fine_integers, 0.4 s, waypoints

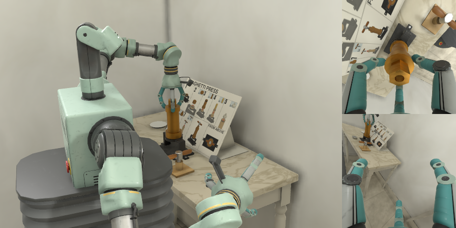R 325 -307 284, 60 77 -21, 78 -62 -5, 142, tips 0 -82 147, 71 41 147, -71 41 147. L 427 533 217, -1 0 -100, -27 -96 0, 62, tips 0 40 146, 28 -26 146, -33 -18 146. Base. Camera -118 -1155 807, 29 90 -33, 95 -32 -4
32519,-30710,28370,-18838,-8585,-14881,14210,0,-8182,14668,7069,4080,14675,-7069,4080,14674,42723,53332,21748,31101,-4286,-88,6155,0,3995,14643,2814,-2633,14599,-3334,-1790,14616,0,0,0

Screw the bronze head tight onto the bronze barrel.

32516,-30757,28350,-18826,-8582,-14893,14210,0,-8180,14669,7068,4079,14675,-7068,4079,14675,42670,53167,23119,31011,-4923,-127,7265,0,4606,14641,3644,-2810,14604,-3989,-1979,14620,1,-2,0
